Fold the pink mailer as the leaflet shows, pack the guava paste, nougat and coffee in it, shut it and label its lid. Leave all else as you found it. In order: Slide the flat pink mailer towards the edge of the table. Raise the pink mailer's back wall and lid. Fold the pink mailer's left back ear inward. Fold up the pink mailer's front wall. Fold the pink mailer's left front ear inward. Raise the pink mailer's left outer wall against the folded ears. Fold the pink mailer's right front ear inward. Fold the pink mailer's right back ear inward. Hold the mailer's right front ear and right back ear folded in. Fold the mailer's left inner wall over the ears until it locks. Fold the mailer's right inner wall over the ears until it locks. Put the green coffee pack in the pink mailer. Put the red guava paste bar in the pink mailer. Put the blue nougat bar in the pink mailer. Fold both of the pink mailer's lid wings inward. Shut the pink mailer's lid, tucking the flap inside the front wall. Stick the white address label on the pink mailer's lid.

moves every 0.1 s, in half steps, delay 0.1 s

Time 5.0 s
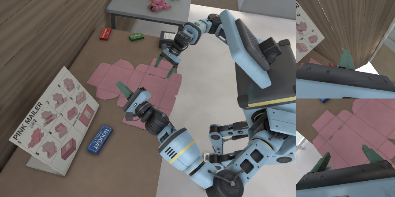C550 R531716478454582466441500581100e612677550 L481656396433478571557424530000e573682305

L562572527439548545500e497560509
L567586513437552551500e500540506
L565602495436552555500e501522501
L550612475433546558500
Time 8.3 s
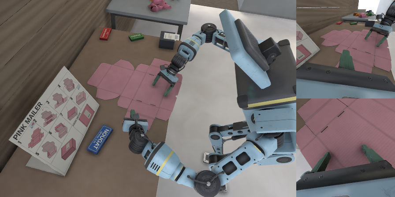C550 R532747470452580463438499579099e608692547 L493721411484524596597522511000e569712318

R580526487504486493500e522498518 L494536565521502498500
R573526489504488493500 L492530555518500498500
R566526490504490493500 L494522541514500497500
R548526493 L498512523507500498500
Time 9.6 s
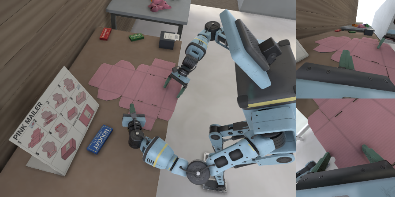C550 R549747467458582461432499573100e614690552 L491730426486507599598517513000e567724334

R428492515524510471500e427462435
R426500516526510469500
R431504515523510472500
R455514510518506481500
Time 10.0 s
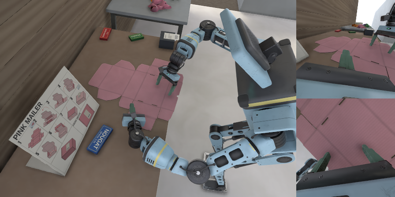C550 R535744470475594479437501578100e600683539 L491729426486507599598517513000e567724334

R476520505510504490500
R490526505
R496526502
R499524501
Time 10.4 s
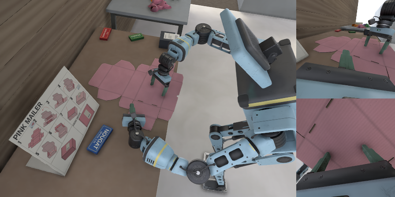C550 R529748471484598487440501580100e593684531 L491729426486507599598517513000e567724334

R500526500
R508526500499498499500
R518526498499496499500
R538526494500494497500
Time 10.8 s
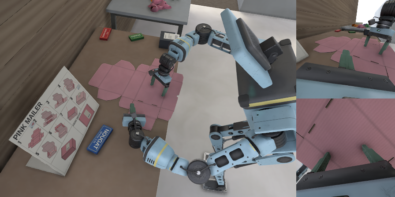C550 R529748471482598487440499580100e593684531 L491729426486507599598517513000e567724334

R559528489501492496500
R568528489501490496500
R573528489503488494500e513500518
R572528490503490494500
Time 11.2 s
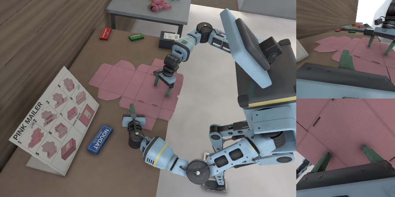C550 R536748470482597486437499578100e596684535 L491730426486507599598517513000e567724334

R572528490503490494500
R562528492503490494500
R549528494
R534528496503496494500
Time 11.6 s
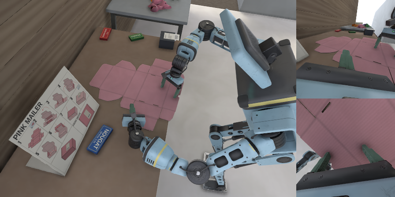C550 R546748468482597485433499574100e599682539 L491730426486507599598517513000e567724334

R523528499
hold
hold
R516518501
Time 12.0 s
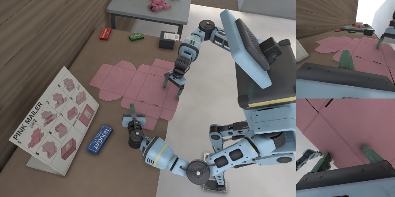C550 R549748467482597486432498573100e600682539 L491730426486507599598517513000e567724334

R517508502500498494500
R520488511494492497500
R523464522487484502460
R536450541476472508460
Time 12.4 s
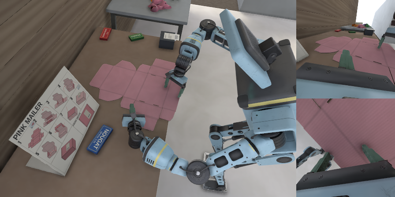C550 R552746469484597482429501570100e601682541 L491730426486507599598517513000e567724334

R550454558467462513460
R556458566459462511460
R558462567455470507470e630520566
R558474564447494495500e626520549
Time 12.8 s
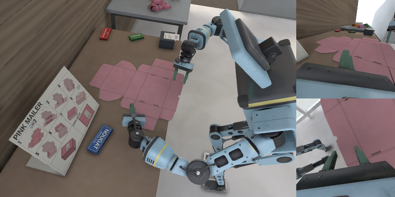C550 R563736482485588454413510548048e624685558 L491729427486507599598517513000e567724334

R555484562438518478500
R549494559434530469500
R545502555432538464500
R537510542436544460500
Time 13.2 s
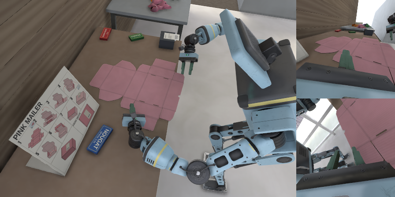C550 R575733495487559421424546546040e650690566 L491729426486507599598517513000e567724334

R528520531440546458500
R524528527442546457500
R521532525443548458500
R515530519446552464500
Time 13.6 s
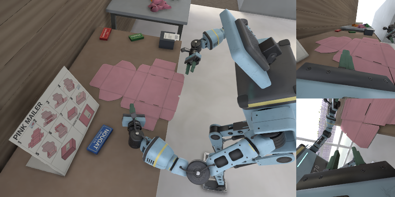C550 R581738503469526408461584537040e666691567 L491730426486507599598517513000e567724334

R510532512448556468500
R503532506454554473500
R497530503462552479500
R489526500472544483500
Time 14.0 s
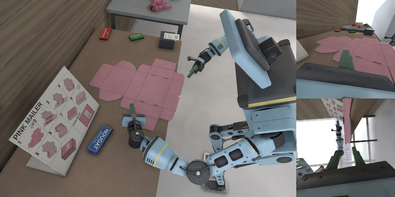C550 R583745505437504423491599512040e672692566 L491730426486507599598517513000e567724334

R476520497481530488500
R461510492488516495500
R453504492
R454500493
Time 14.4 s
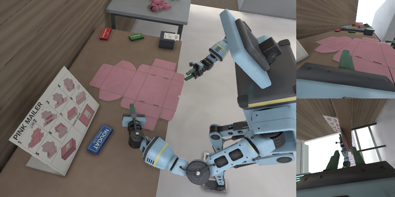C550 R577749504423500436500600500040e669696566 L491730426486507599598517513000e567724334

R463500493e472508501
R474500495500500500460
R487500496
hold
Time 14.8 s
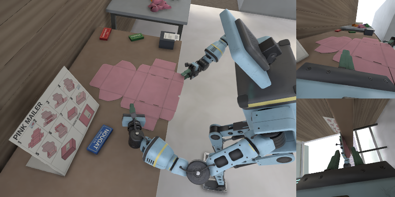C550 R570749503423500436500600500028e663699566 L491730426486507599598517513000e567724334

hold
hold
hold
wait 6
R505500494
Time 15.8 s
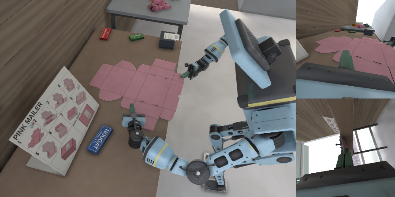C550 R570749503423500436500600500002e663699566 L491730426486507599598517513000e567724334

R512500484500498500500
R520500472500494500500
R526500464500492500500
R531500458500490500500
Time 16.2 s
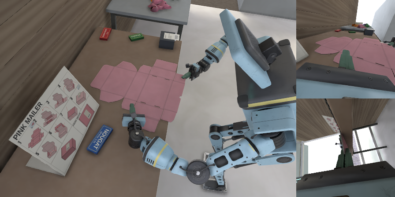C550 R572749500423500436499600500002e663699566 L491730426486507599598517513000e567724334

R532498456499488499500
R531498458499490499500
R530500459500490500500
R524500468
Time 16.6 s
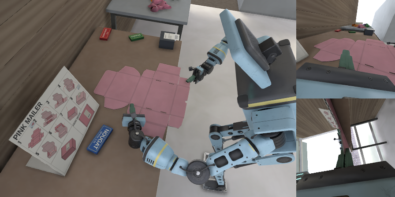C550 R578749491427500432500600500002e664700566 L491730426486507599598517513000e567724334

R515500478500494500500
R508500488
R503500494
hold
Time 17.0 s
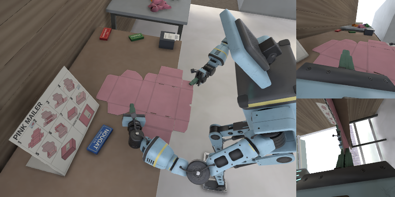C550 R582749486429500429500600500002e664700566 L491730426486507599598517513000e567724334

hold
R500500500500496500500
R499500499500494500500
R500500497500494500500
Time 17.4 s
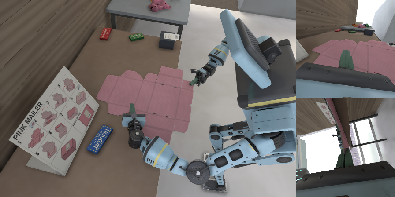C550 R582749486430500429500600500002e664700566 L491730426486507599598517513000e567724334

R500500497500494500534
hold
hold
hold
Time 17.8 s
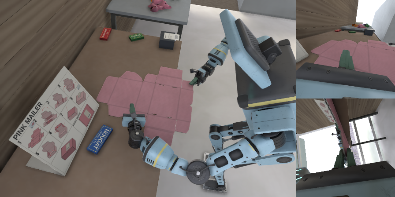C550 R582749485432500427500600500017e663700566 L491730426486507599598517513000e567724334

hold
hold
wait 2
R504500501
R519498506
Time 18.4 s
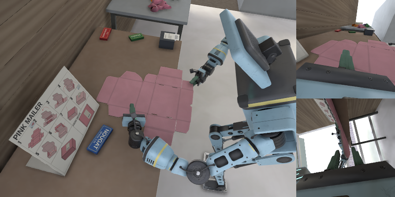C550 R582749485432500426500600500036e663700566 L491730426486507599598517513000e567724334

R537498513500502500500
R550496516503500503500
R552494518506492505500
R537484513516476512500
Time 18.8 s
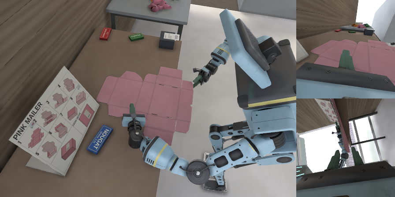C550 R589749488432500427499600501036e669697566 L491730426486507599598517513000e567724334

R520474505526460519540
R506470500532450524540
R496470496536446528540
R488470489544446532540
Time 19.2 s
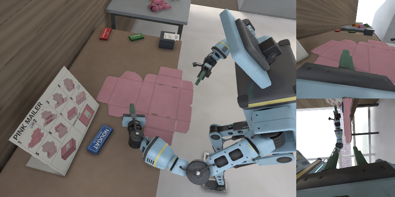C550 R595743489453507412484597516054e673691566 L491730426486507599598517513000e567724334

R479468481550450541531
R472468474553452546500
R466470472553452549500e432498503
R458476466554454547500
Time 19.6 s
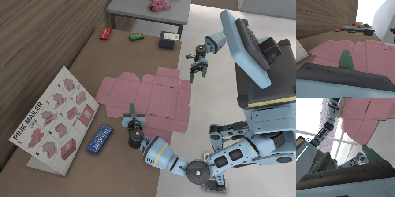C550 R590736486484532407448577536100e665692567 L491730426486507599598517513000e567724334

R447484457556462546500
R437494447557470545500
R426502439557478542500 L500500500
R418510435549492535500e371472457
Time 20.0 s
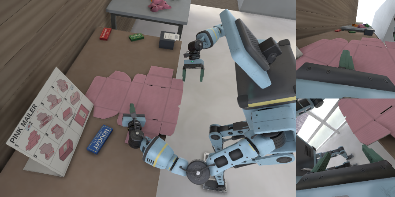C550 R579733476493566425416536540100e643690565 L491730427486507599598517513000e567724334

R418518435535510527500e386472449
R420526437522526518500e399482444 L500500497
R420532437512538511500 L498500493
R423534442506542508500 L495500482
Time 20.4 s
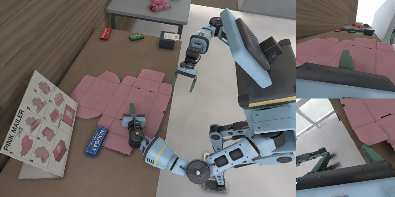C550 R561736462475582448414506550099e617685554 L491729426486507599598517513000e567724334

R432536450505536507500 L492500468
R448546460501522501500 L486506457
R474540481500510500500 L487502450
R494534497 L491496454
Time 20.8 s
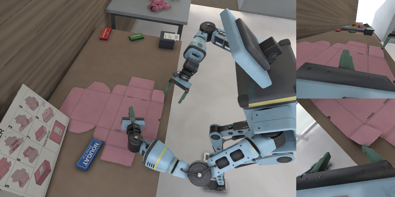C550 R547743451459582460430500571100e602688542 L490730420486507599598517513000e568723332

R499530499e497514497 L494496459
R497526497e497508497 L493500466
R497520497 L493502478
R497520497 L494502492
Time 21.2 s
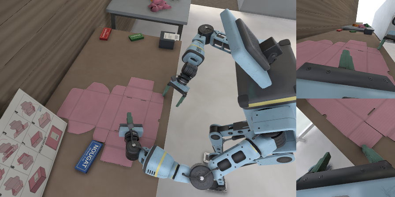C550 R546748450457582461431499573099e601691541 L488729411486507599598517513000e568722328

hold
hold
hold
hold
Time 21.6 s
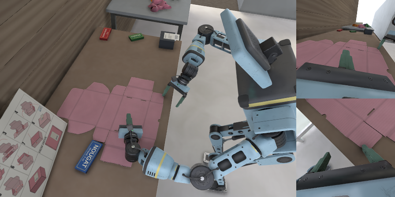C550 R546748450456582462432497573099e601691540 L488729409486507599598517513000e568722328

hold
L496504502
hold
R497520497
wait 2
R497512497 L488504483494490495500
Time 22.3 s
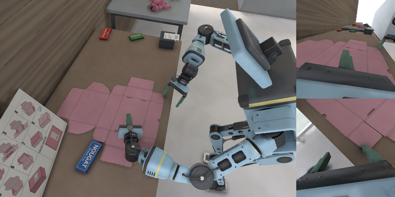C550 R546748450456582462432497573099e601691540 L488729410486507599598517513000e568722329

R497502497495498493460 L475506463487480488500
R494482500496498496460 L462508435477468478500
R492462503497500497460 L453510413468458470500e509432432
R478464521499506499460 L451508400465454467500
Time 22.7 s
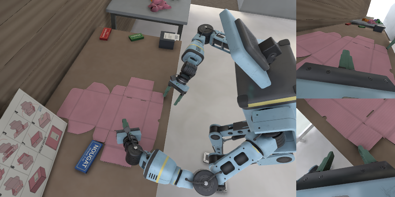C550 R545746450458582461431499573069e601690540 L481731399470523592595508529000e570718321

R460480534497512500460 L452510399465452467500
R451494542497514500460e506494505 L451510400465452467500
R446498543499516501467e503494503 L451508397463452466500
R445498545500516503500e501498501 L454510394463452466500
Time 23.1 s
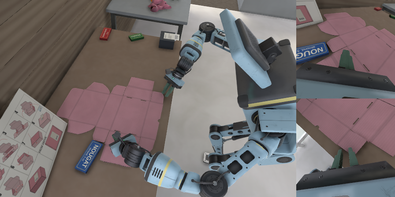C550 R536741458454581464438500579012e602687542 L471733377450555567580498560000e570701311

R447498546500516503500e501500501 L458512395466454469500
R447498546500516500500 L462524402475464477500
R445498545500516500500 L469538416484478485500
R445498542499516501500 L479550443491490492500
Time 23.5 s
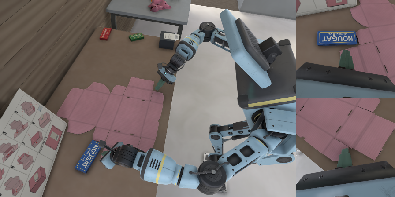C550 R525741468450581470449500586000e602687542 L462737355448577537558500581000e566690315

R446498543500518503500 L488546472
R447498546500518503500 L497540492
R447498546499516501500e488496489 L502534504
R447498546499516501500 L504522520
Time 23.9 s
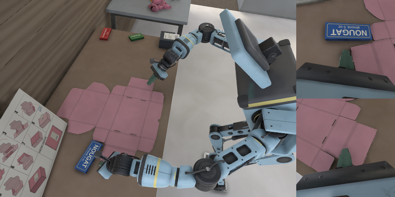C550 R513741478445580476460500592000e601688541 L460746349449579534556500583000e564694319

R446498543500516503500 L507512534
R444500543500516503500 L510514551
R444500546499516501500 L512514563
R445500545499516501500 L511514570e493494513
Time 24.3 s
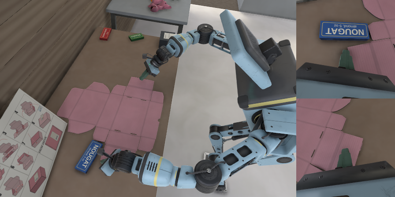C550 R501740487442579483471500596000e598688538 L461747353447579533555502584000e564695318

R445502545501516501500 L511514573
R442506542501512501500 L508514565
R440510535500508500500 L506512546
R446510526 L503506532
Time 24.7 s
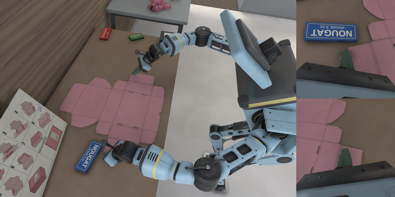C550 R489740497440579489481500598000e594689532 L463747363448579532555502584000e564693319

R455510519 L498498523504502498500
R471508511 L496482519
R487502505 L494468521
L487472543
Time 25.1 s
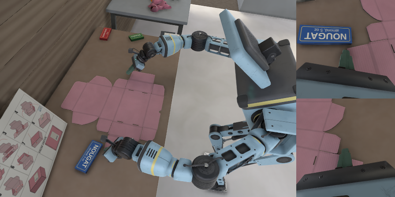C550 R481742500440579489482500598000e589692524 L462744368449579534556500583000e563692321

L483486569
R499502501 L478494583
L479496581
L487498559
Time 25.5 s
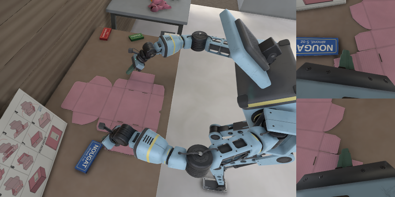C550 R481742501440579489482500598000e589692524 L459741383449579535556500583000e558691331

L493498531
L495500512
L499500504
hold
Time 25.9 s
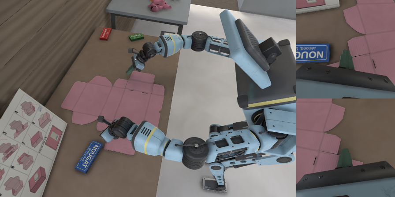C550 R481742500440579489482500598000e589692523 L457741389449579534556500583000e556691339

hold
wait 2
L500498500
L501498499
hold
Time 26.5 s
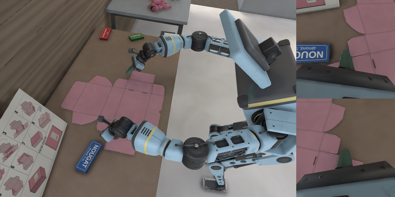C550 R481742500440579489482500598000e589692523 L457741389449579534556500583000e556691338

hold
hold
R496508499 L500508500
R494518497 L499518499
R494528495 L497528497
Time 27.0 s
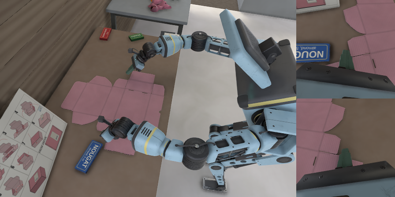C550 R480743500440579489482500598000e588692523 L457741389449579534556500583000e556691338

R496532499 L499532499
R497526500 L500526500
R500516500 L500514500500498500500
R504516504 L504510501
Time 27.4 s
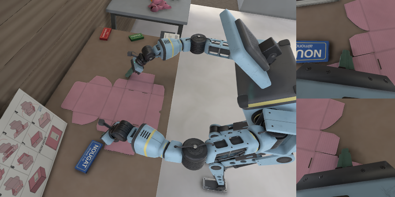C550 R480748500439579489482500598000e588695521 L457747389449579535556500583000e556694339

R513516507 L513510507
R529516513 L529510513
R547516519 L547510519
R563516520 L560510520e515482457
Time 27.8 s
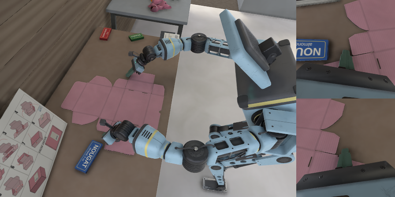C550 R481748500438578489482500598000e590695525 L459747389447578534554500584000e557693336

R569516517 L566510517e517478455
R570518516 L568512514
R570518513e543490551 L568512514
R570518513 L568512514
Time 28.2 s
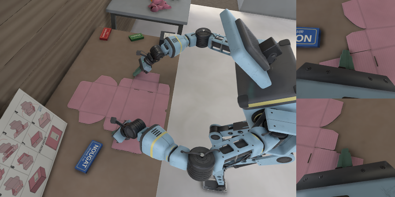C550 R493748503438577489482500598000e598693537 L471747392447578534554501584000e560689326

R571518511 L571512514
R573518513 L571512514
R571518511 L571512514
R571518511 L571512514
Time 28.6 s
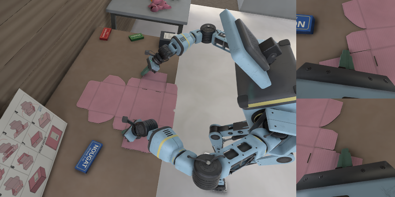C550 R506748505437577489482500598000e607692547 L483746393446577533554501584000e564687319

R573518510 L570512516
R573518510e545494531 L571512517e512498481
R571516509 L571512517e512496481
R565516509500498492500 L566512514
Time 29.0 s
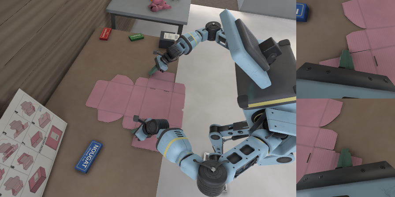C550 R518748507437577489483500598000e617691554 L496747395446578533554501584000e567687314

R555516508 L556512513
R538516506 L539514511
R524516503 L524514509
hold
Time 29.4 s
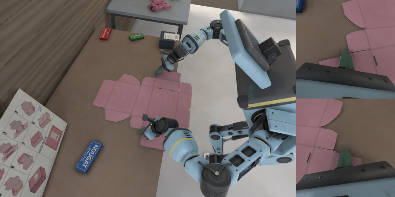C550 R528748509437577488482500598000e624691558 L505746396446578533554502584000e569687311

hold
hold
R516516501 L517512508
R518514501 L519510506
R517514499 L520510505
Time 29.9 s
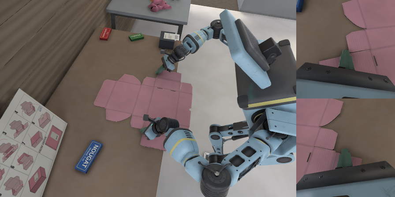C550 R528748509438577488482500598000e625691558 L506746396446578533554502584000e569687311

R513510501 L516508504
R504500501 L506504500
R497486500501500496540 L497494497
R495462493501498499540 L490476493500502497500
